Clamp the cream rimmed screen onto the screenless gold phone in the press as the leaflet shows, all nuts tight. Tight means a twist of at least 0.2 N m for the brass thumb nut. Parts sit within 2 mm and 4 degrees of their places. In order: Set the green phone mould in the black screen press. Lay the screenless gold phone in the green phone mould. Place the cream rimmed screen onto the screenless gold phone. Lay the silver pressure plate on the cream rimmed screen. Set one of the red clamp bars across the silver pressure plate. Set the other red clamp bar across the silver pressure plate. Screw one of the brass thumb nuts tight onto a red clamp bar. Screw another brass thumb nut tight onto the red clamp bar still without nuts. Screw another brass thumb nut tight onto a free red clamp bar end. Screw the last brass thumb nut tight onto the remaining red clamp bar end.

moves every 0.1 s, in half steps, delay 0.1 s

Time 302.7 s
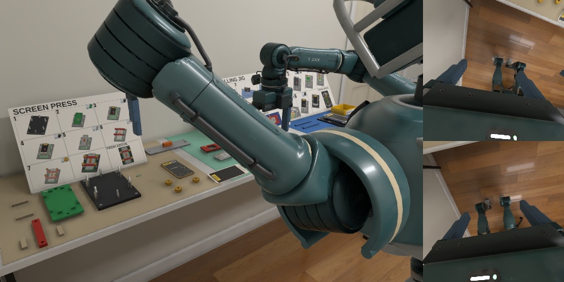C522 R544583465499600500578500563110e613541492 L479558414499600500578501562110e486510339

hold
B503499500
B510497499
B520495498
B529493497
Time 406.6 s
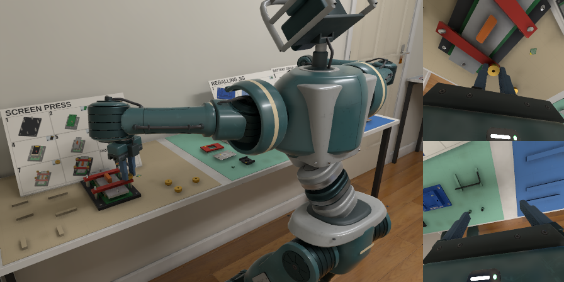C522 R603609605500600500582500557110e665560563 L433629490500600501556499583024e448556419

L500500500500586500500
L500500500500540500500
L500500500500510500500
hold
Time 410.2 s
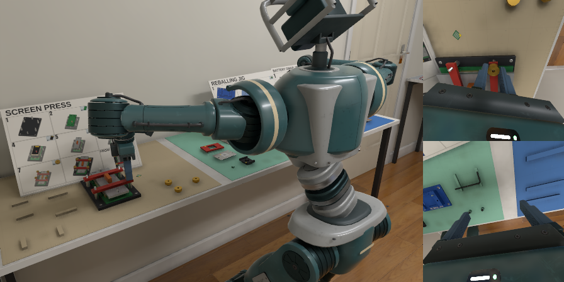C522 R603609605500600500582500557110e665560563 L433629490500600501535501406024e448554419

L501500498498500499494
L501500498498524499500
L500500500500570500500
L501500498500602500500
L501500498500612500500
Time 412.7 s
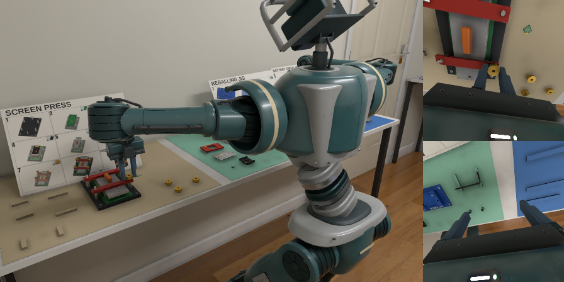C522 R603609605500600500582500557110e665560563 L433629490500600501589500545024e448556419

hold
hold
L500498500500500500510
L500498500500500500509
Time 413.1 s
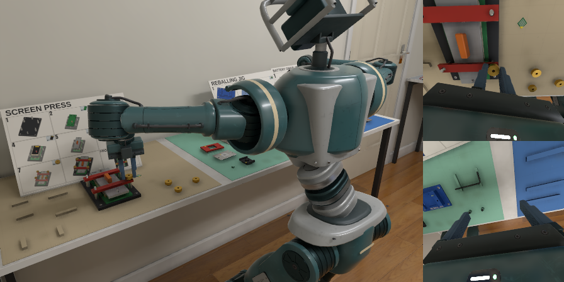C522 R603609605500600500582500557110e665560563 L433629490500600501594500535025e448556419

hold
L500500500
L500500500500492500500
L500500500500450500500
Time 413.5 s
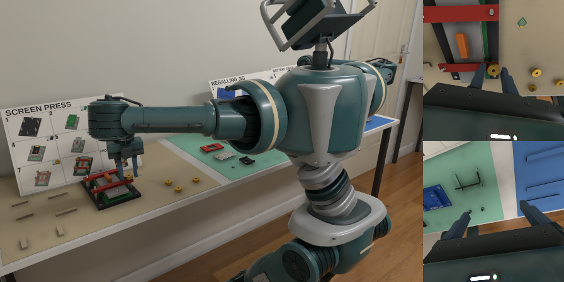C522 R603609605500600500582500557110e665560563 L433629490500600501593500536033e448555419

L500500500500406500500
L500500500500386500500
L500500500500382500500
L500500500500382500500e500494504
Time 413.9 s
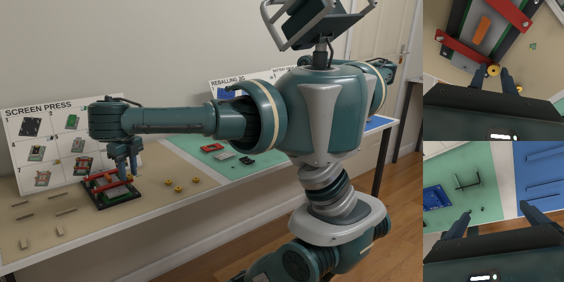C522 R603609605500600500582500557110e665560563 L433629490500600501548499588033e448556419

L500500500500382500500
L500500500500382500500
L500502500500382500500
L498500499500384500500
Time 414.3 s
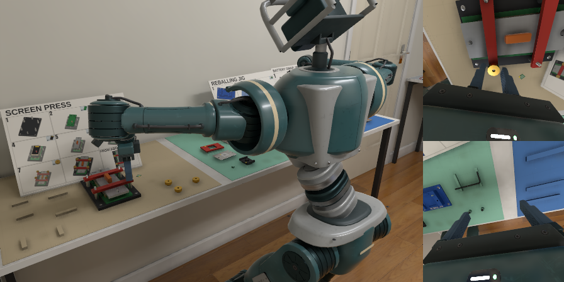C522 R604609605500600500582500557110e665560563 L433629490500600500461499592033e448556419

L500498500500384500500e500496500
L500500500500382500500
L500500500502384501500
L500500500502384501500e501496498
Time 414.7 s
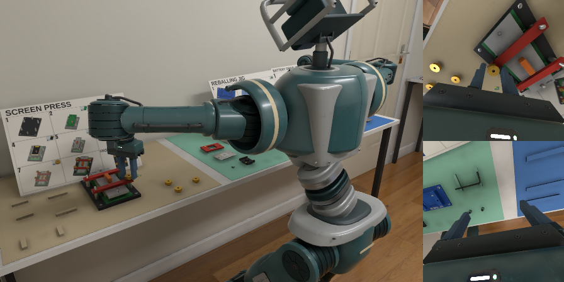C522 R603609605500600500582500557110e665560563 L433629490500600500404500527033e448556419

L500500500500382500500
L500500500500382500500
L500502500500384500500
L500500500500384500500e500498500
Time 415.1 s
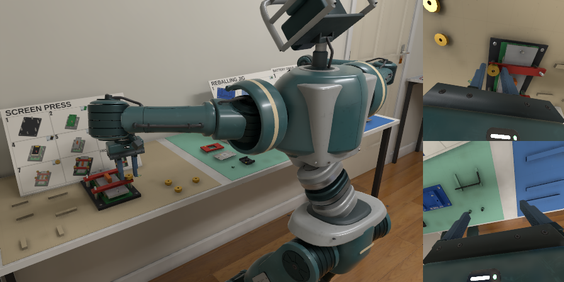C522 R603609605500600500582500557110e665560563 L433629490500600500419500441033e448555419

L500500500500384500500
L500500500500382500500
L500500500500382500500e501496498
L500500500500382500500
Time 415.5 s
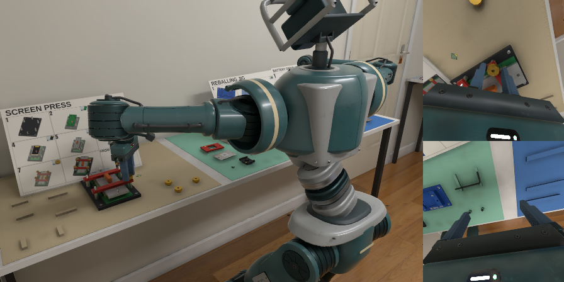C522 R603609605500600500582500557110e665560563 L433629490500600500495500400033e448556419

L500500500500382500500
L500500500500382500500e500498500
L500500500500386500500
L502500501500392500500
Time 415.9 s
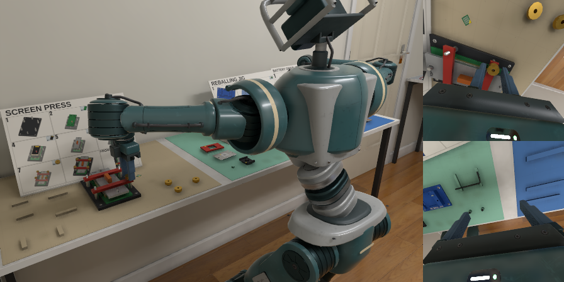C522 R603609605500600500582500557110e665560563 L433629490500600500575500434033e448555419

L500500500500406500500e500494504
L500500500500444500500
L500498500500482500500
L500500500
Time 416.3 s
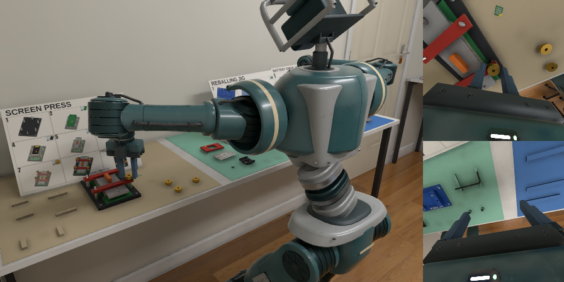C522 R604609605500600500582500557110e665560563 L433629490500600500599500484033e448554419

hold
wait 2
L500500500500500500481
hold
hold
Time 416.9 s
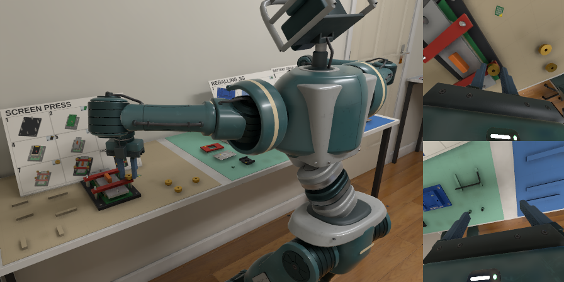C522 R603609605500600500582500557110e665560563 L433629490500600500599500484027e448554420

hold
hold
hold
L500500500500526500500
L500500500500572500500
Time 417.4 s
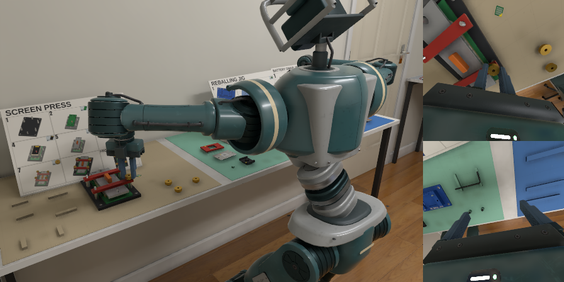C522 R603609605500600500582500557110e665560563 L433629490500600500598500481024e448554420

L500500500500604500500
L500500500500614500500
L500500500500614500500e500500500
L500500500500616500500
